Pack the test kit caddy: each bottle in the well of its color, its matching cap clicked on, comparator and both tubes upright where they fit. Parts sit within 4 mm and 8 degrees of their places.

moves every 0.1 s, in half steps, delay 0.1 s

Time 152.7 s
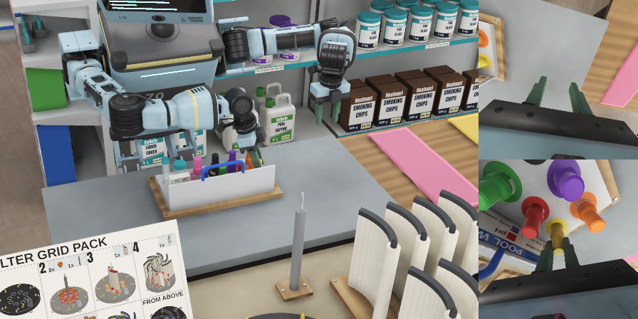C533 R519769647531595495517500599019e428716630 L570746678500600500594500535045e582706752

R500494500
R500482500
R499482502
hold
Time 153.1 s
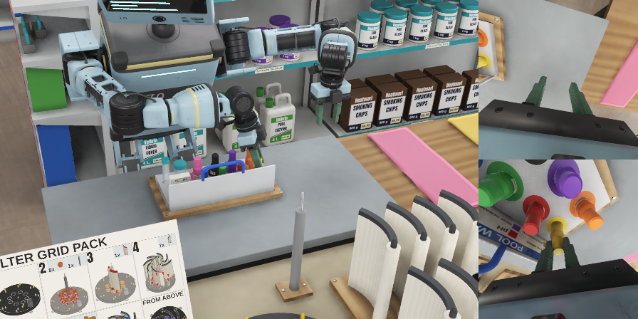C533 R519766647530595495517500599020e428714630 L570746677500600500594500535045e582706752

hold
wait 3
R501510498
R501518498500500500511
R500514500
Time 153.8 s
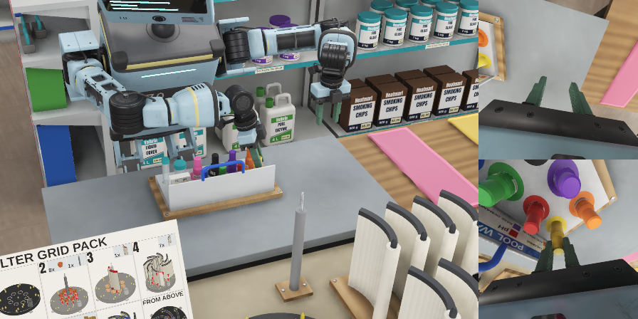C533 R519768646530595495517500599020e428715630 L570746677500600500594500535045e582706752

hold
hold
hold
hold
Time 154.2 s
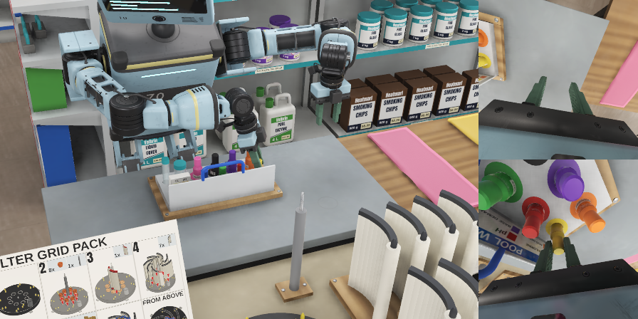C533 R519769647530595495517500599029e428716630 L570746677500600500594500535045e582706752

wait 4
R500498500
R500490500
R500476500
R496454499500506503500
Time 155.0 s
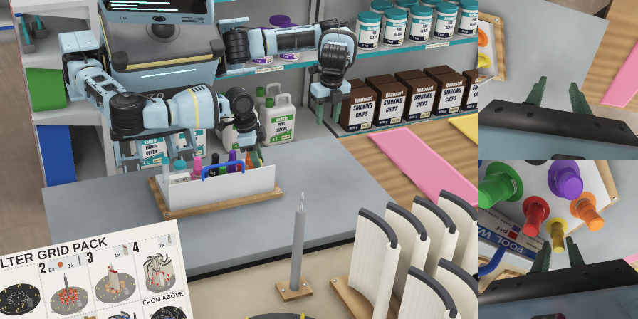C533 R519766646530595495517500599031e428714630 L570746677500600500594500535045e582706752

R487436498502512504500
R479434495501520506500
R471442492501528508539
R469452492503532510500
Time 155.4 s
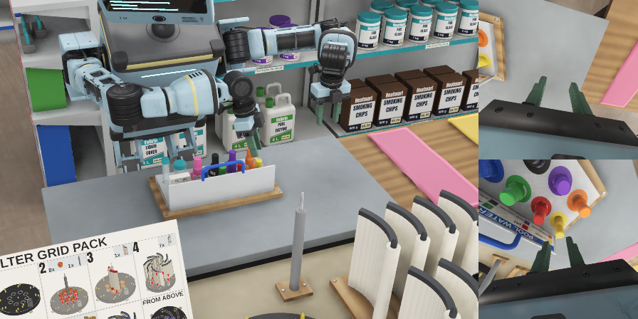C533 R516754646526596492528500596031e427708630 L570746677500600500594500535045e582706752

R467460491503532510500
R467470491505532511500
R467480494506534509500
R467486494506534509500
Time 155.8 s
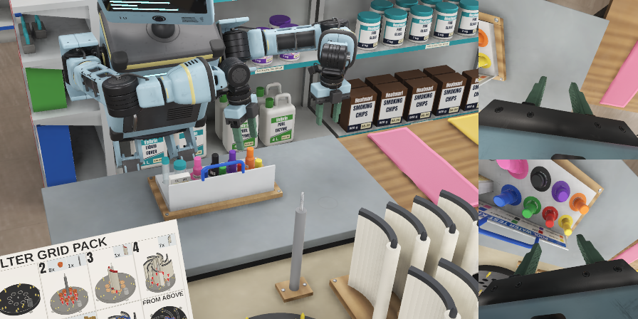C533 R508746644516598490554500584070e425701630 L570746677500600500594500535045e582706752

R466488493506532509500
R469488492506532509500e483482496
R467486494507532507500
R469486495507532507500
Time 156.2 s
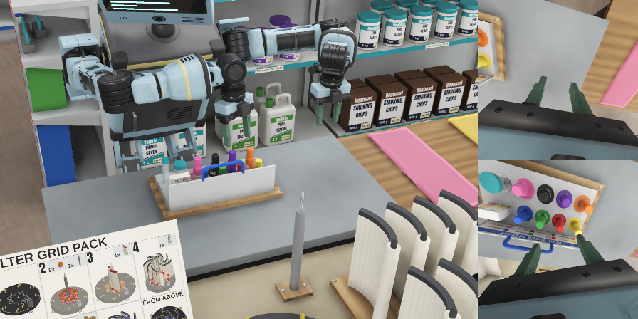C533 R502744643509599491571500571070e423698629 L570746677500600500594500535045e582706752

R467486494507532507500
R467486494508534506500
R469488495508532506500
R472490495507530505500
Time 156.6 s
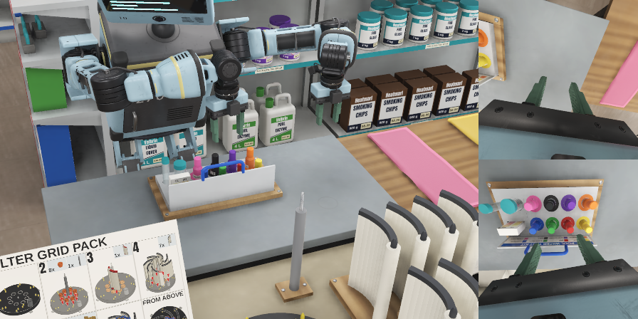C533 R494740641502600496588500548070e418696627 L570746677500600500594500535045e582706752

R475494497507526505500
R482498497506518502500
R491502499504510501500
hold
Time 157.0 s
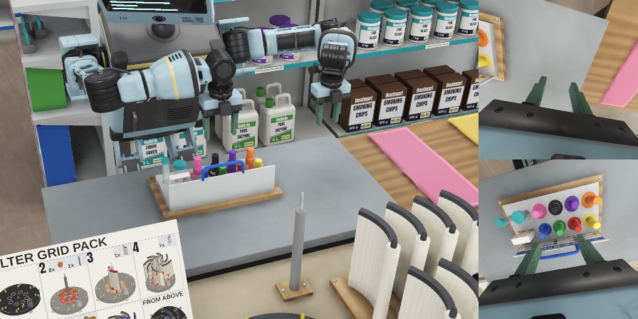C533 R490740641500600500594500535070e415696625 L570746677500600500594500535045e582706752

hold
hold
hold
hold
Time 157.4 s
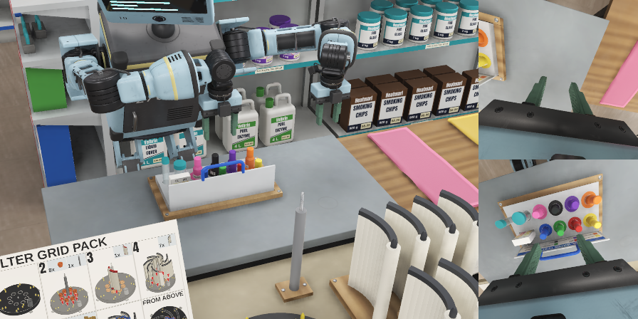C533 R490740641500600501594500535070e415696625 L570746677500600500594500535045e582706752

hold
hold
hold
hold
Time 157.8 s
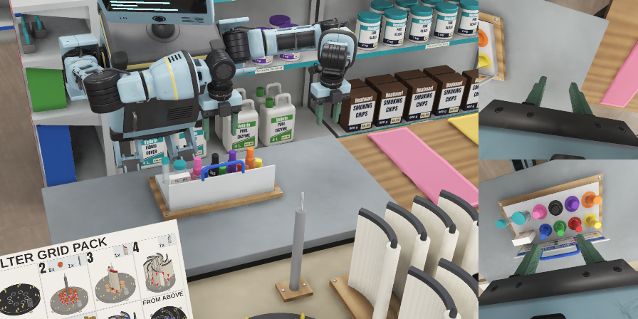C533 R490740641500600500594500535070e415696625 L570746677500600500594500535045e582706752

done
